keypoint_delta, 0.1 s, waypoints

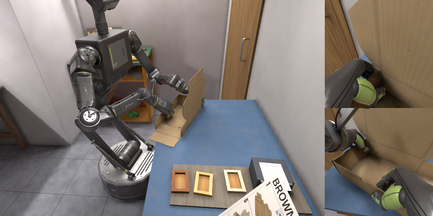R -10 654 984, 6 84 54, 96 11 -26, 0, tips 21 44 122, 20 55 124, 5 54 123, -12 51 121, -28 54 109. L 183 662 1041, 29 84 -46, -91 9 -41, 14, tips 20 -43 119, 22 -68 124, 4 -74 125, -13 -86 122, -27 -73 109. Base. Camera 694, -3 54 84, 100 6 0

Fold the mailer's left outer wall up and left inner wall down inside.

R500514500494500500493501500t500534479i500480491m500492496r500497499l500500500 L496500492497513520520506537t495515505i499496501m500506500r500506500l500507500 B500500500
